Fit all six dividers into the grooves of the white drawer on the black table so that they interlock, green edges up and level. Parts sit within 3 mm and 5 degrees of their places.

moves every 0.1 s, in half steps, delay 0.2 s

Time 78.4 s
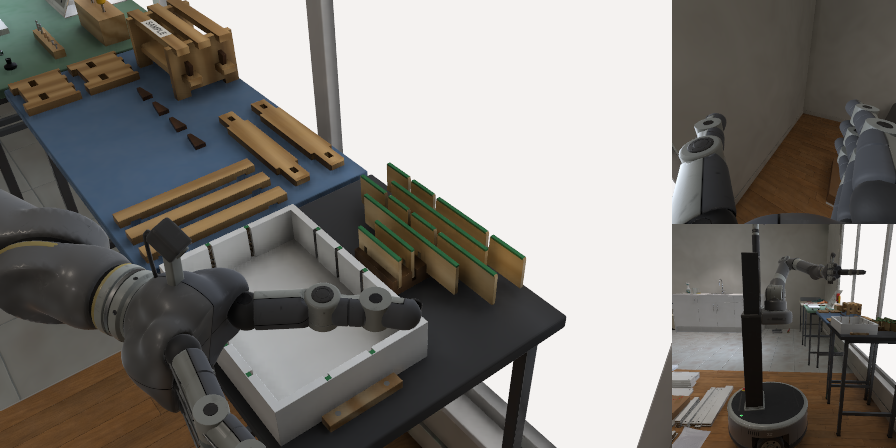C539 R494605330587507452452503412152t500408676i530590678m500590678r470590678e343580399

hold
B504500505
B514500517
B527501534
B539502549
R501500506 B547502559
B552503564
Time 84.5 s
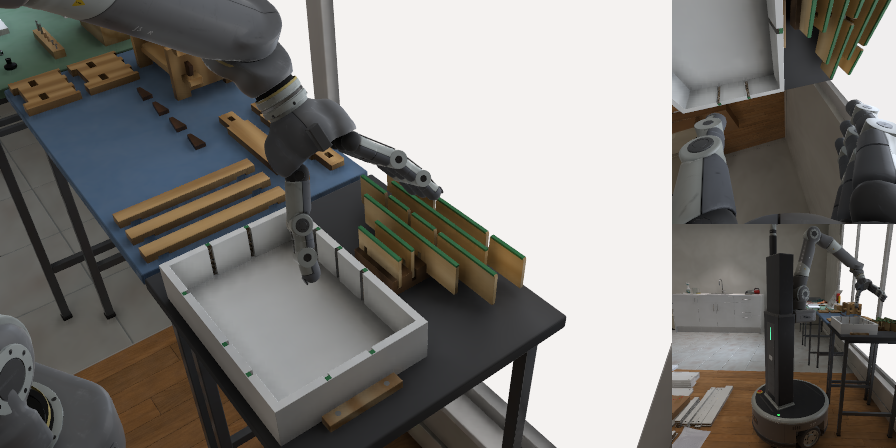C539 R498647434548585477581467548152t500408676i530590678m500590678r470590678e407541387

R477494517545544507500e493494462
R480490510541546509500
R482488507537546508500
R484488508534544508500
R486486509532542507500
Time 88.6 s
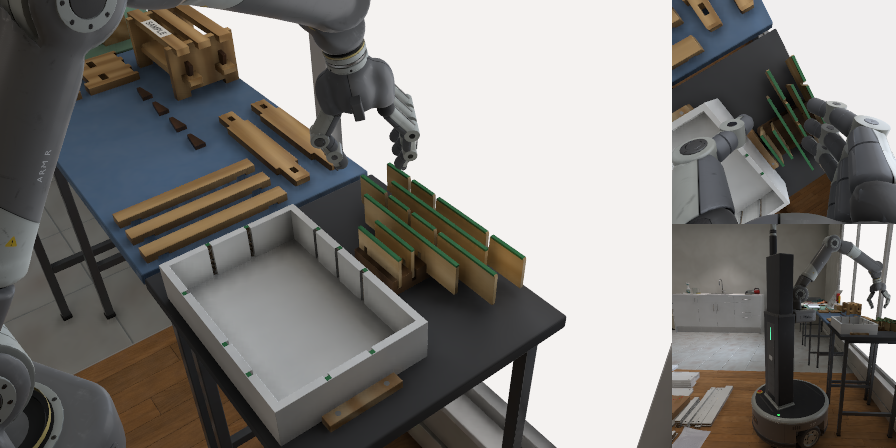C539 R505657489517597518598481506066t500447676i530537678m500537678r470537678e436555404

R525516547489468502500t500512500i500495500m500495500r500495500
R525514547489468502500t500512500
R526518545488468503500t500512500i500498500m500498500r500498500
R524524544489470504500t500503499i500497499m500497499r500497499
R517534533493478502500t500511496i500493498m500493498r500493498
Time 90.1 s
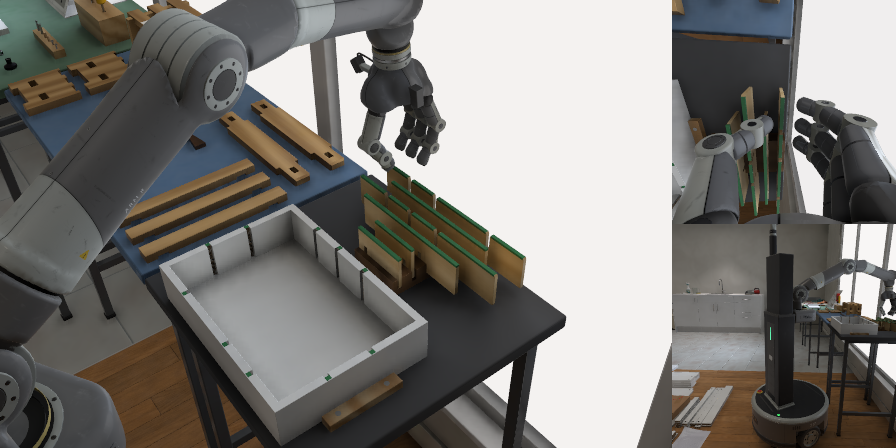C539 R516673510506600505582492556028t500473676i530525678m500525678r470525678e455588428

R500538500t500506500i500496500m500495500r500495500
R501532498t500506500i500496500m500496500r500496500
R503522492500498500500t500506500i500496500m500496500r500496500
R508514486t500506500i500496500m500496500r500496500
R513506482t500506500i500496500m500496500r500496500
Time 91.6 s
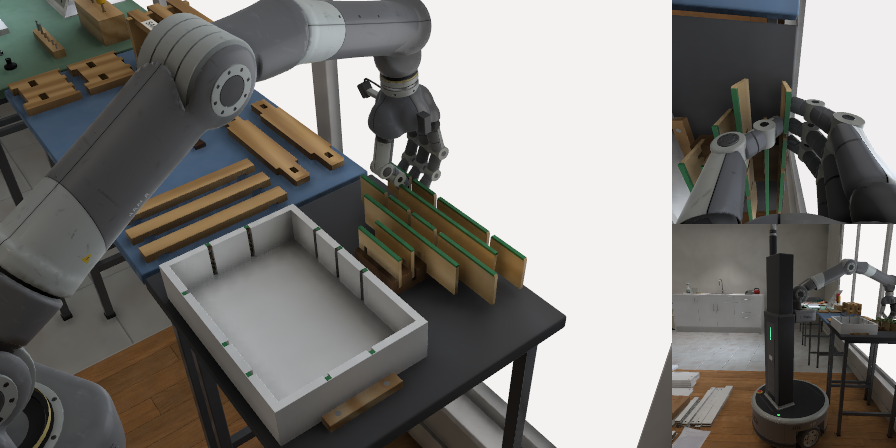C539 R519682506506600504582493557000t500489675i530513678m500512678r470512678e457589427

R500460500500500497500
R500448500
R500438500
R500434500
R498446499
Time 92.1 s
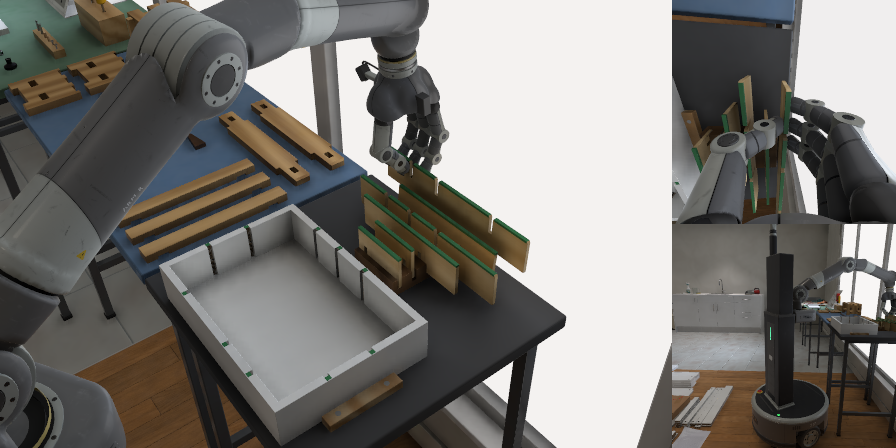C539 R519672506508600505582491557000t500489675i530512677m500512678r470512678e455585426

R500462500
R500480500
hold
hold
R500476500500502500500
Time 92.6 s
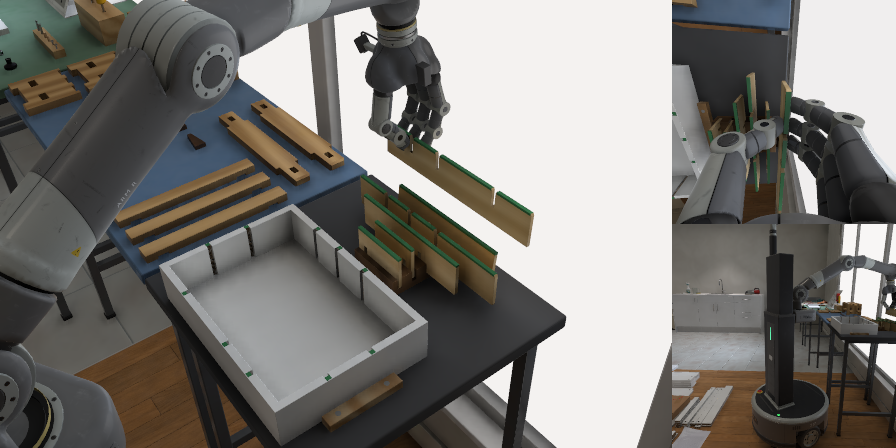C539 R519661506508600505582491557000t500489675i530512677m500512678r470512678e453583425

R500448500500504500500
R500426497500520500500
R501426496500538503500
R503450490502554504500
R506480482502564507500e506500495
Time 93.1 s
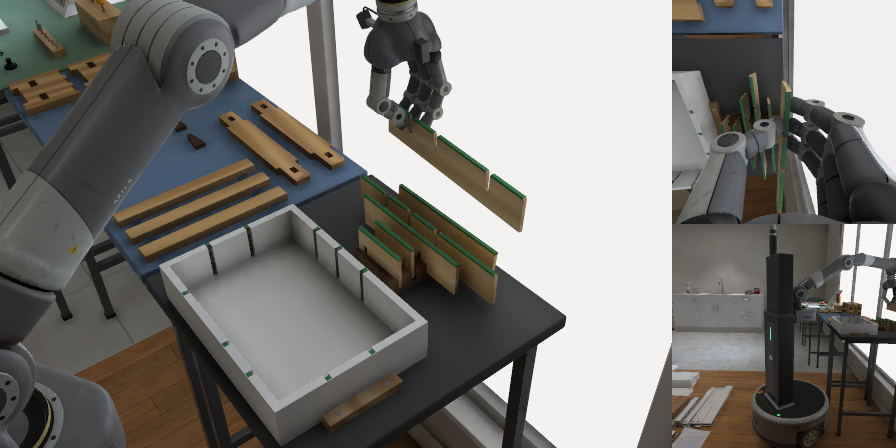C539 R519649506508600504588491547000t500489675i530512677m500512678r470512678e452582426

R509492472502570507500e508494486
R511496463502570507500e502484484
R510498454501570506500
R508498446500570507500
R506500436500568507500
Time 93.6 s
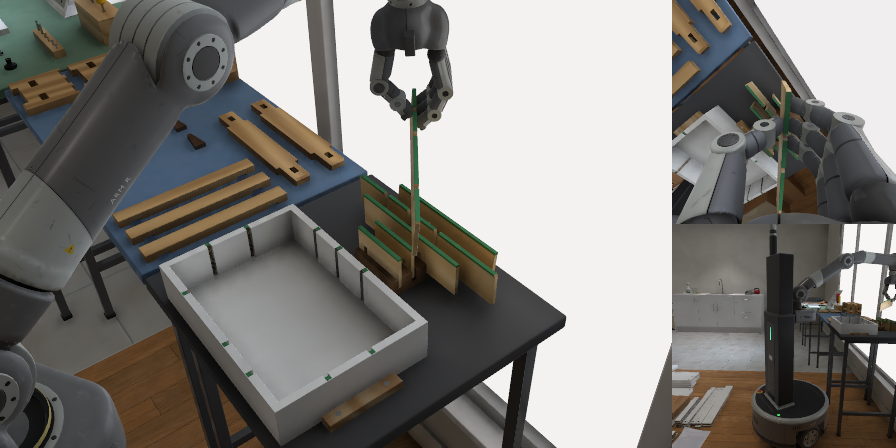C539 R521644499504600503599496486000t500489675i530512677m500512678r470512678e452580423

R502502428499568504500t500529484r500483492
R495502421498570506500
R491502416498570506500
R485502411498570506500
R476502406496570505500
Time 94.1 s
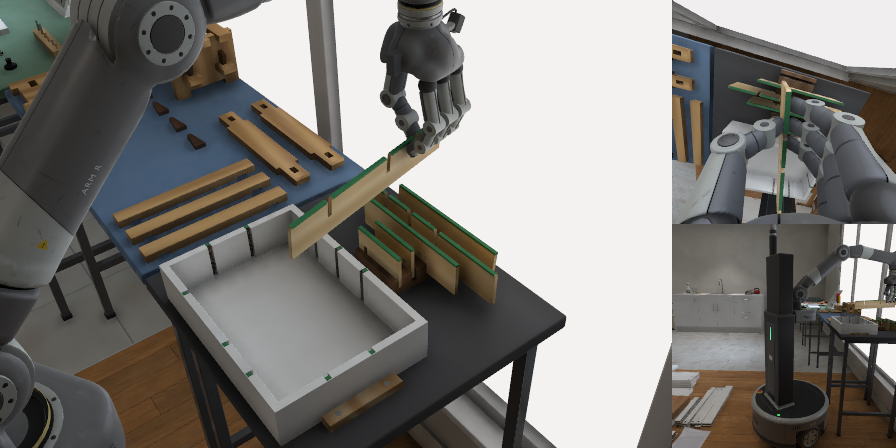C539 R522645479500600502569501427000t500490675i530512677m500512678r470512678e448568414

R468502400495568506500
R460504397495568506500
R452502395494570505500
R442500395494570505500e445454443
R433500396494568505500
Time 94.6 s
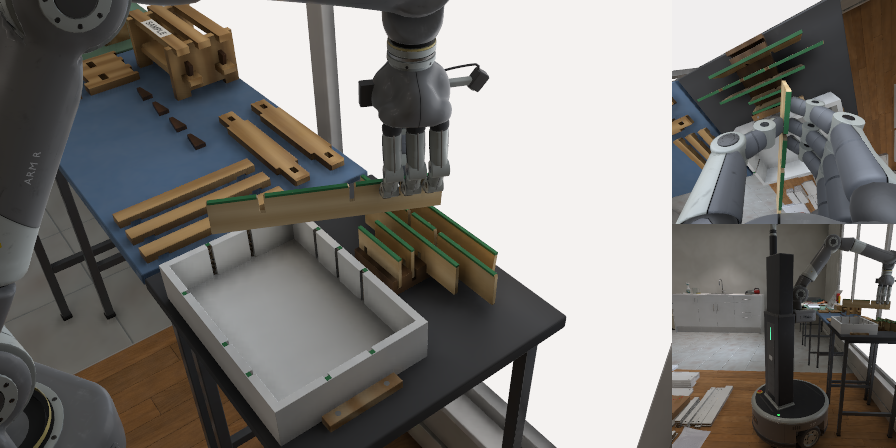C539 R514646452496600501508501400000t500490675i530512677m500512678r470512678e437554401

R428500397494568505500
R416500403492570507500
R409500408491568506500
R409514415491564506500
R416532429491556506500
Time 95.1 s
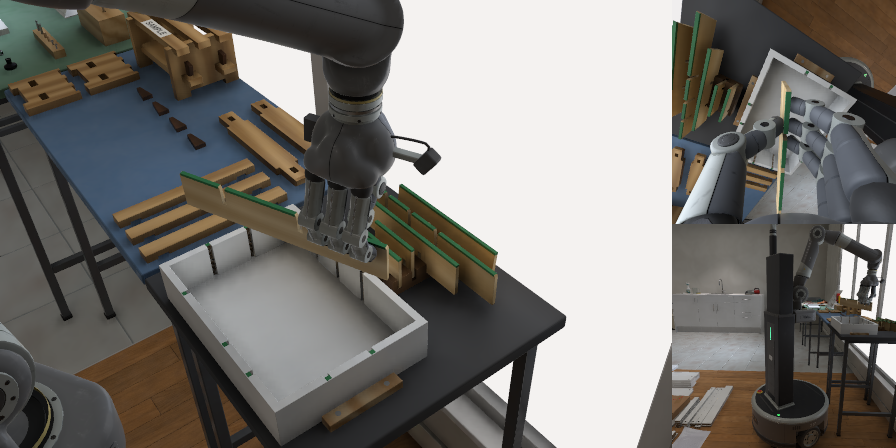C539 R493647424493600500444496417000t500490675i530512677m500512678r470512678e418542384

R444554455494538505500
R473568479496518502500
R491564496
R497548500499500502500
R500526500
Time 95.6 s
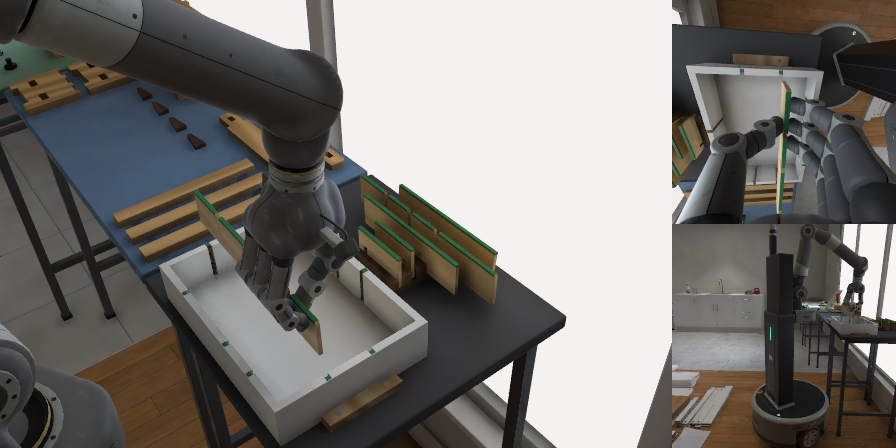C539 R477660410490600498418491443000t500490675i530512677m500512678r470512678e408539373

hold
hold
hold
hold
hold
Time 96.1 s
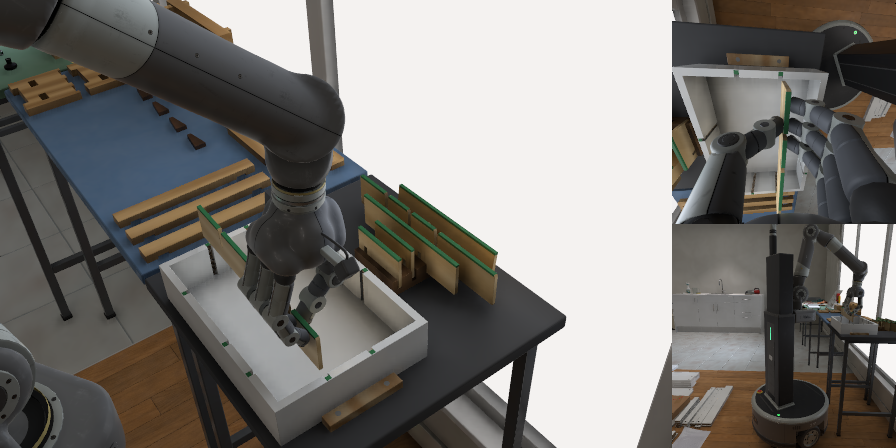C539 R477665410490599498418490443000t500490675i530512677m500512678r470512678e411540376

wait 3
R506506499502500501500
R508514499500498503500
R508518499500498503500
R503516500
R501510498500500500500
R501506498498500499500
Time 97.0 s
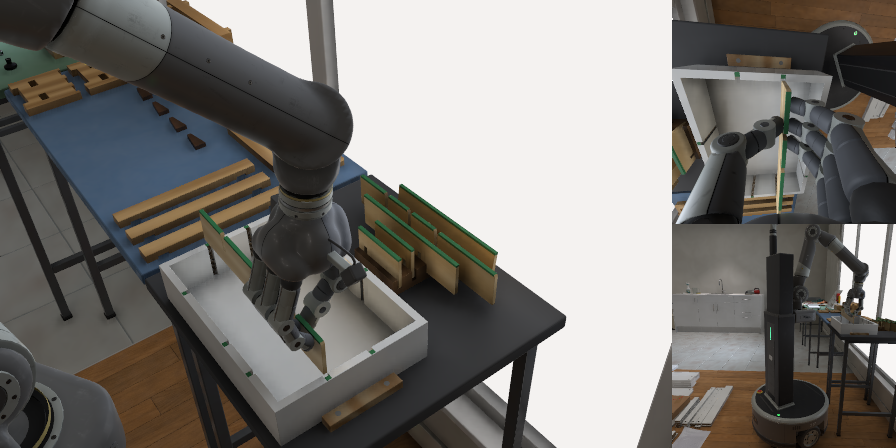C539 R479667410488599498419489443000t500490675i530512677m500512678r470512678e414540379

R502504501498502499500
R499504502498502499500
R498502499498498499500
R498502499500496500500
R499500502500498500500t500528484m500483492r500482491
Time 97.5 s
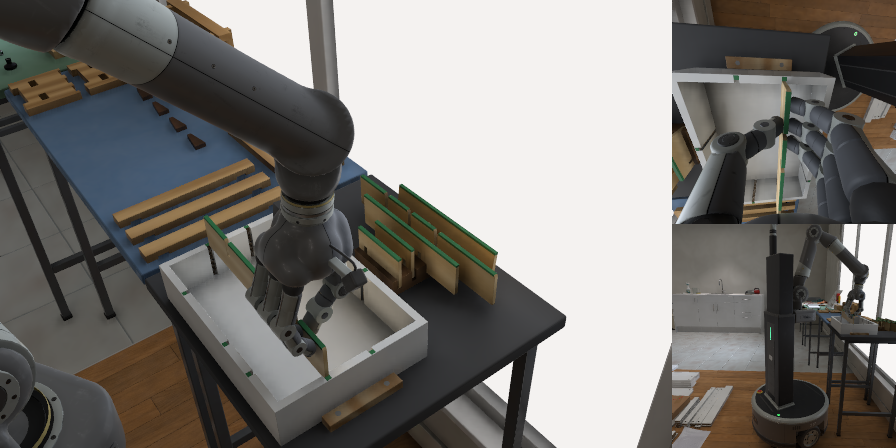C539 R479670410489599496418489443000t500490675i530512677m500512678r470512678e415541380

R500502503498502499500
hold
R499504502498500499500
hold
hold
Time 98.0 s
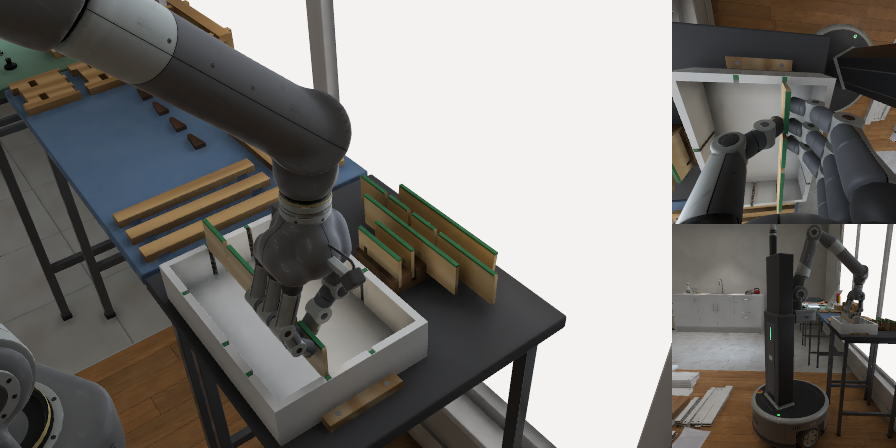C539 R479670410490599495419489443000t500489675i530512677m500512677r470512678e415541380

hold
hold
hold
R498512499
R500526497500500497500
R501530498
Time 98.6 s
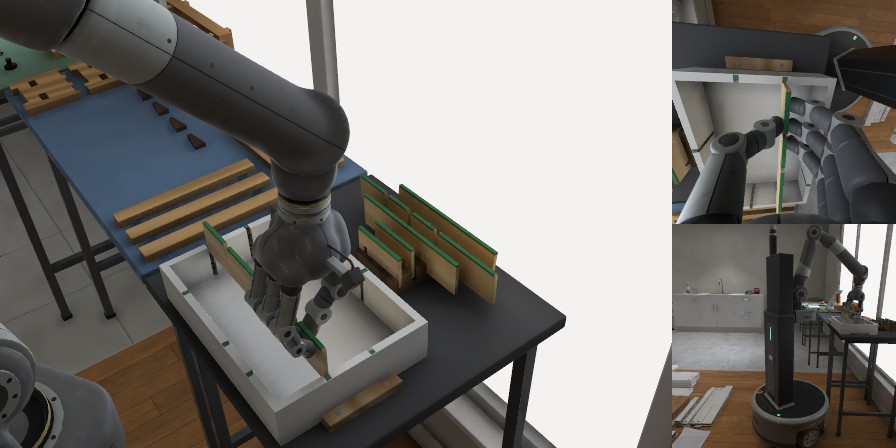C539 R479671410491599494419489443000t500489675i530512677m500512677r470512677e415541381

R500528500
R500530500502500501500
R500530500
R500528500
R500526500
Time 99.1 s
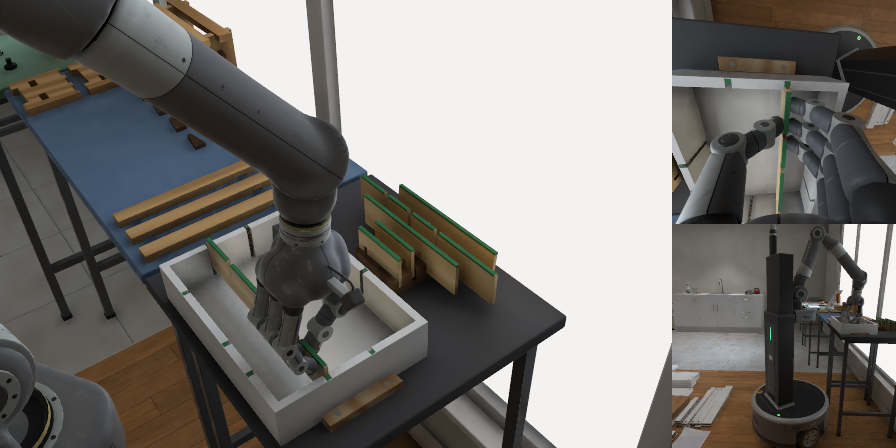C539 R479679410491599494419490443000t500489675i530512677m500512677r470512677e418542385

R500516500
hold
hold
hold
R500500500t500514493i500492497m500491496r500491496
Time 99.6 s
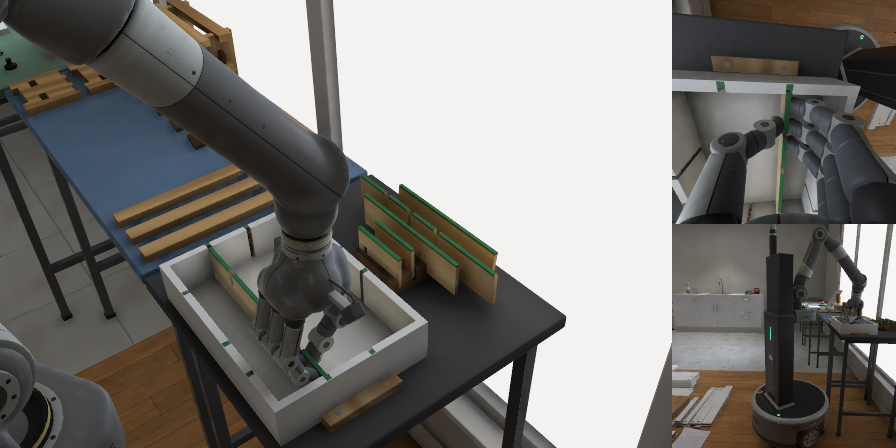C539 R478684410492599494419490443000t500489675i530512677m500512677r470512677e421543387

Rt500499500i500499500m500499500r500499500
Rt500499500i500501500m500501500r500501500
Rt500498500i500503500m500503500r500503500
Rt500497500i500504500m500504500r500504500
Rt500490500i500508500m500508500r500508500
Rt500486500i500511500m500511500r500511500
Rt500489500i500507500m500507500r500508500
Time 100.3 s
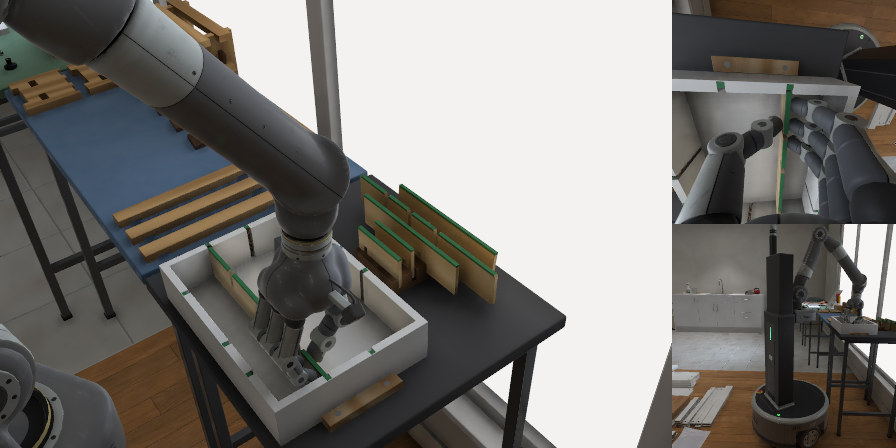C539 R478684410491599495419490443007t500486676i530516678m500516678r470516678e421543387

R500492500
R500478500m500501500
R500464500
R500452500
R500450500
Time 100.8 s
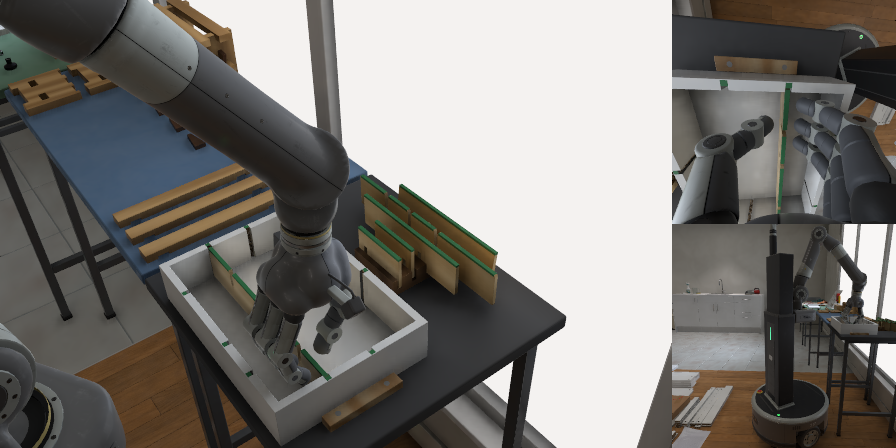C539 R478680410491599495419490443027t500474676i530524678m500524678r470525678e420543386

R500458500
R500472500
R500488500
hold
hold
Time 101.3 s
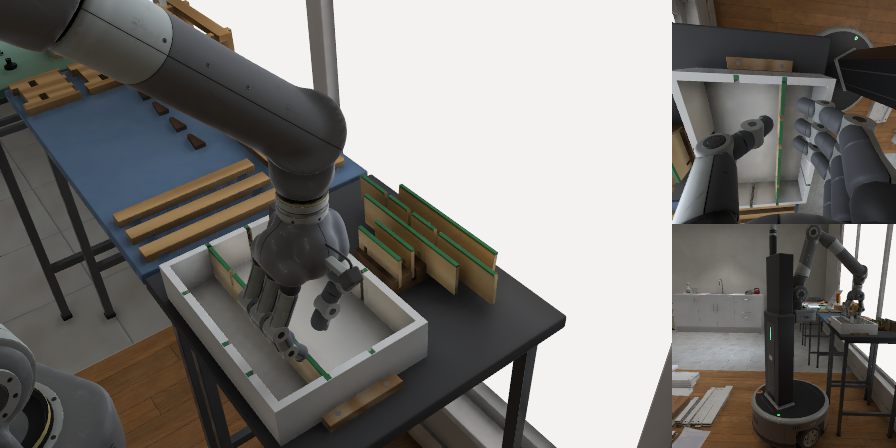C539 R479670410492600495419490443028t500473676i530524678m500525678r470525678e414540380

Rt500498501i500503501m500502501r500503501
Rt500485505i500523505m500515504r500523505
Rt500462507i500561501m500538506r500553503
Rt500447502i500575491m500550502r500579488
Rt500451497i500573476m500550496r500568481
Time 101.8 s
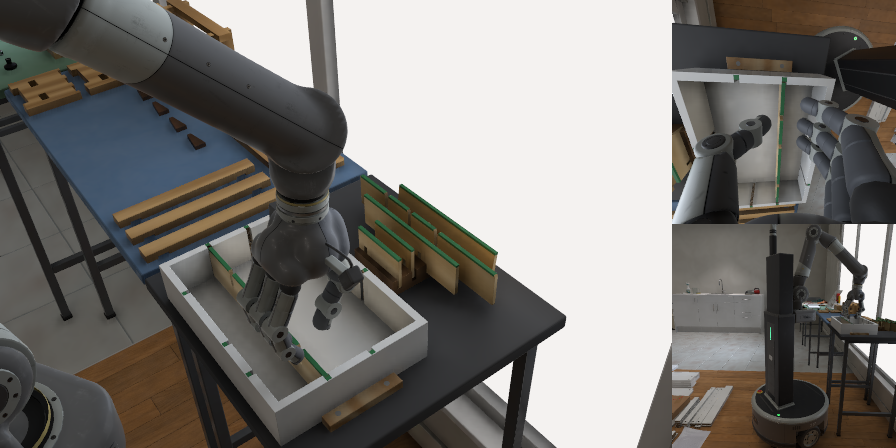C539 R479670410491599495419490443043t500466679i530537682m500533681r470538682e414540380

Ri500538483r500542481
Rt500481495i500517489r500520487
Rt500489496i500511491r500513490
Rt500494497m500502499
R500490500t500504498m500495499
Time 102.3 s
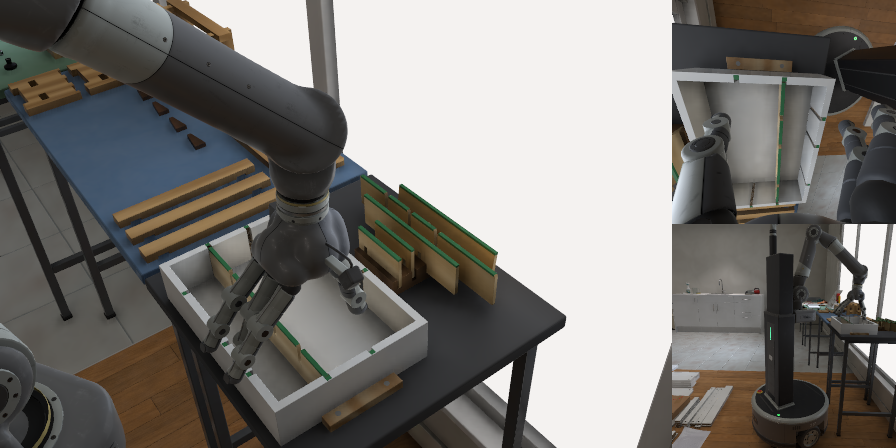C539 R479670410491599495419490443152t500411678i530616664m500589679r470617663e414540380

R500468503500498500500t500511499m500489499r500502498
R505456514502486497500t500511500m500489500
R509466534508464493500t500510500m500489500
R514482554512446491500t500508500m500488500
R517490563514438488500t500507500m500489500
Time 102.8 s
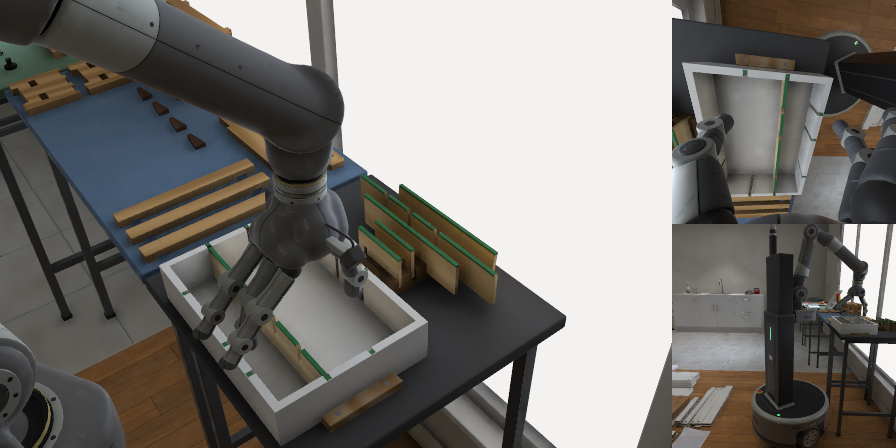C539 R479663412494600496424492436136t500419676i530624657m500578678r470624657e411540377

R518494566514436485500t500506499m500489500
R518494566511436483500t500506499m500488500
R518496566509436482500t500507499m500488500
R516496565507436480500t500508500m500488500
R517494563506436479500t500509500m500488500
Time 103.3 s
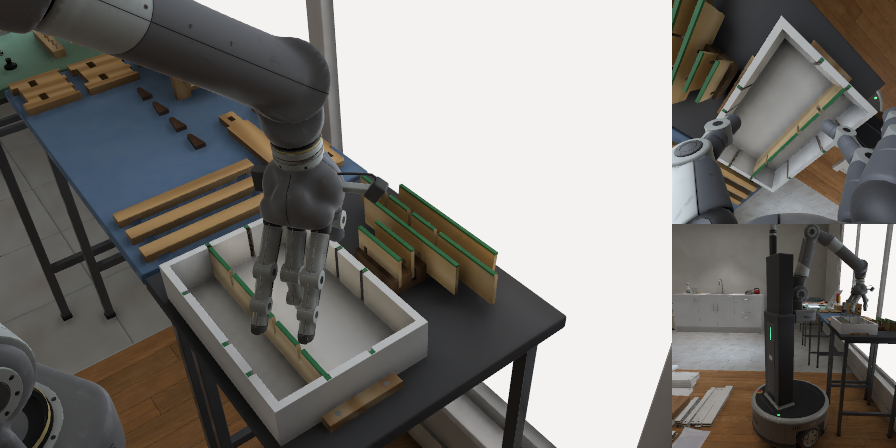C539 R484661430506600506474508404108t500429676i530624657m500561678r470624657e411540378

R518494566504436478500t500509500m500488500
R518496566504438478500t500509500m500488500
R518498566500438480500t500509500m500488500
R519498565495438481500t500510500m500488500
R519500565491440483500t500510500m500488500
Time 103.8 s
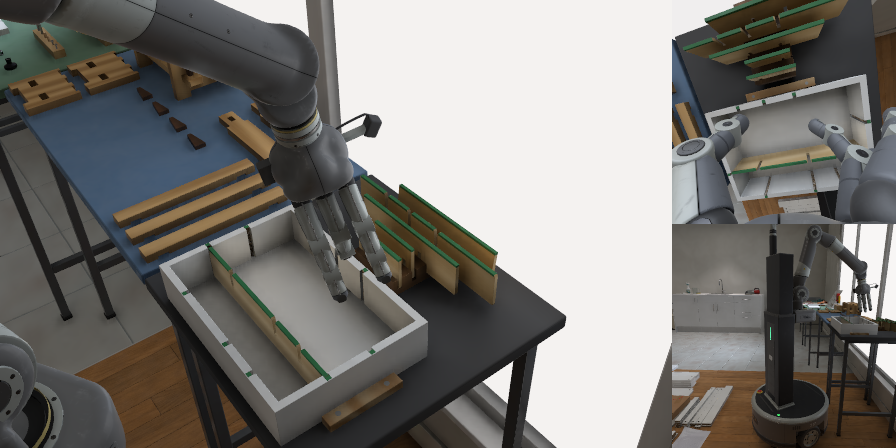C539 R489660449518597517537510408079t500441676i530624657m500543678r470624657e412540382

R519502565488440486500t500511500m500488500
R518504562487442490500t500512500m500495500
R518506562485442493500t500512500m500495500e542522537
R518506562484442495500t500512500m500497500
R520506560484442498500t500512500
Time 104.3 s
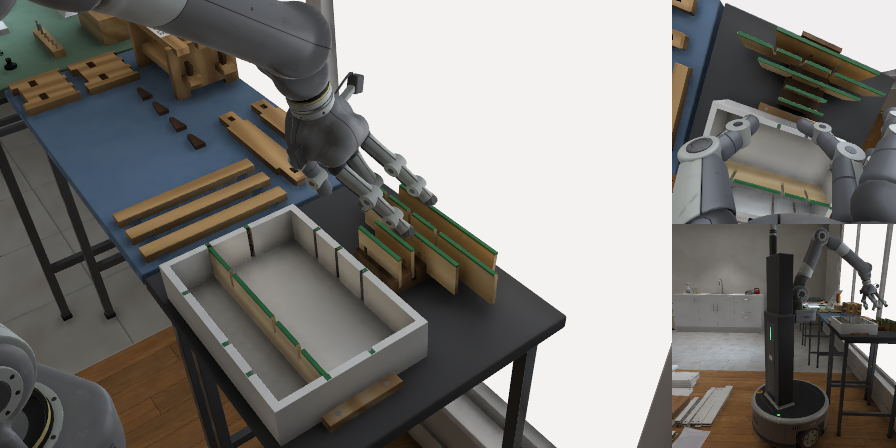C539 R494660467520596518582494444049t500456676i530624657m500528678r470624657e419544392

R518506562484442498500t500512500
R518506562484442498500t500506498i500499501m500490497r500499502
R518506562486442499500t500502500i500501500m500499500r500501500
R518508562487442500500t500504499i500500501m500495499r500500501
R520508563487442500500t500513497i500495505m500485495r500495504
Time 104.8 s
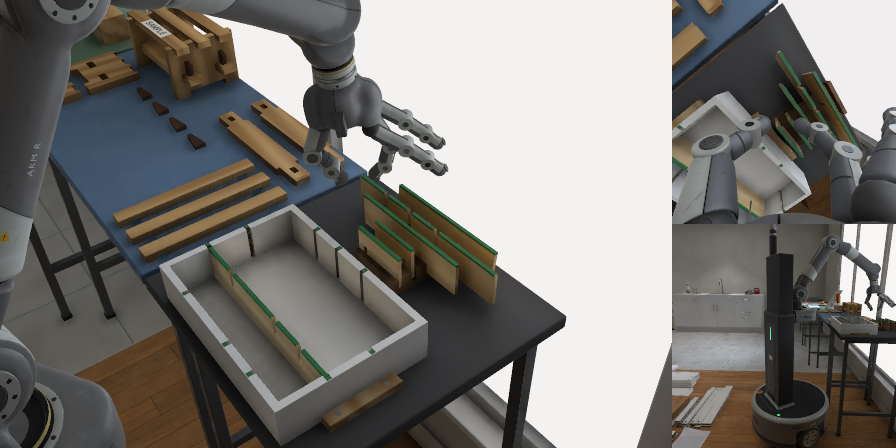C539 R499662484513599511599487499027t500470675i530624657m500521677r470624657e431553405

R518512562489444502500t500500501i500499500m500502500r500499500
R516524555490448503500t500500501m500507502r500502498
R514536544493456502500i500504496
R506542525497476500500i500503497r500502499
R501538508500492500500i500503497
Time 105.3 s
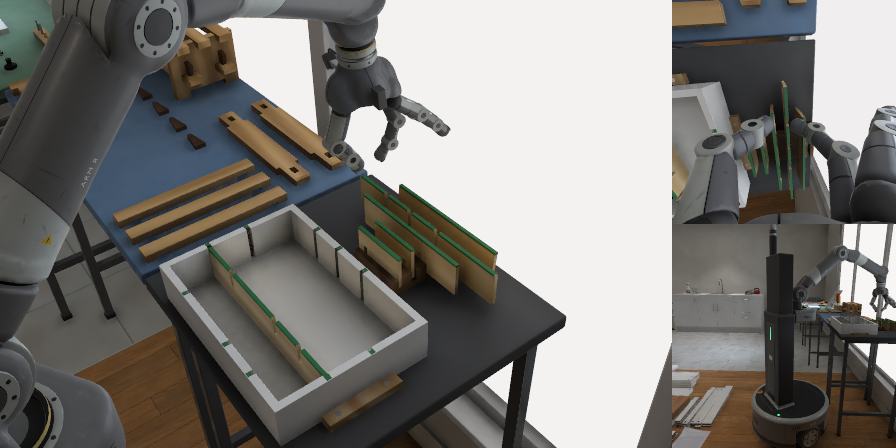C539 R504666500507600505586492550024t500474676i530620661m500521677r470624657e443567418

R500518500m500501500
Ri500503497
Ri500503497
Ri500503497
Ri500503497
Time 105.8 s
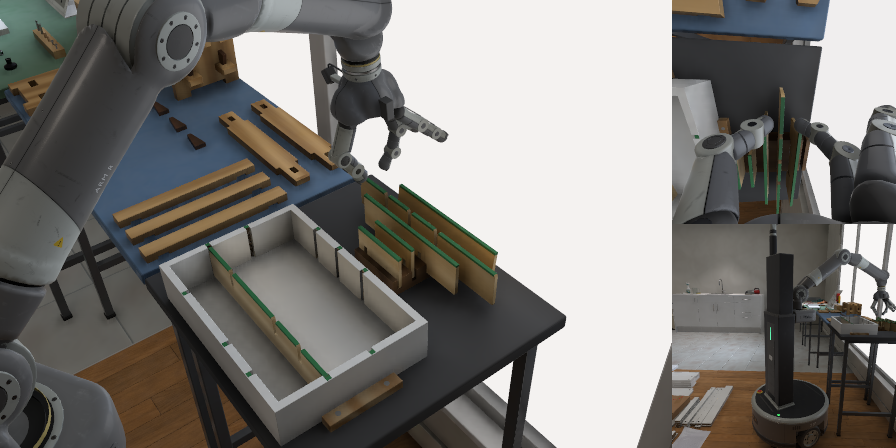C539 R504673502506600505582492556027t500473676i530618663m500524678r470625657e447573422

Ri500504496
R500506500t500505500i500509492m500495500
R501522498i500509492
R501534498t500505500m500495500
R501534498t500505500m500495500
R502528497t500505500m500495500
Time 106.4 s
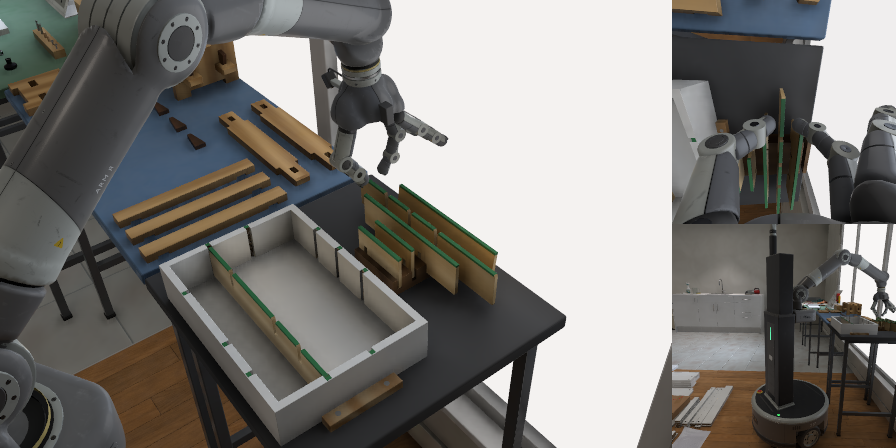C539 R504676502506600505582492556020t500477676i530619662m500521678r470625657e447573422

R503522492t500505500m500495500
R507514488t500505500m500495500
R511506483t500505500m500495500
R511502483t500505500m500495500
R507500490t500505500m500495500
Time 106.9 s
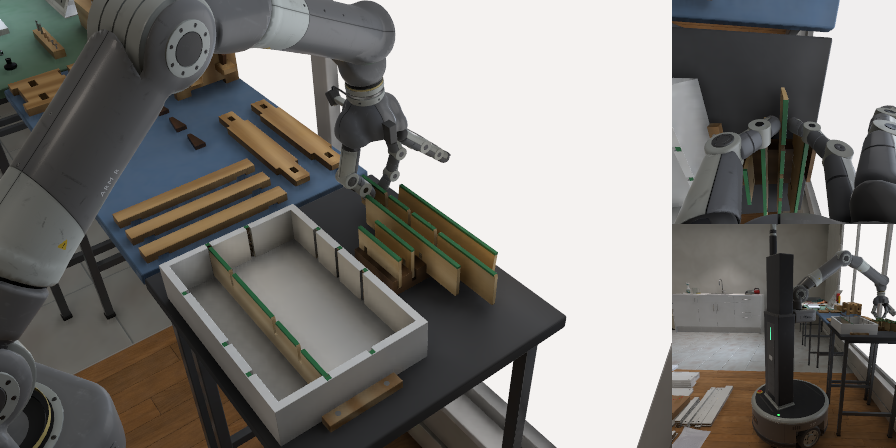C539 R506682500506600505582492556007t500484676i530620661m500514678r470625657e449575422

Rt500503498m500494497
Rt500514493i500502498m500476487r500497503
Rt500524486i500498501m500461475r500493506
Rt500528484i500495504m500458472r500491507
Rt500522488i500493505m500465479r500492506
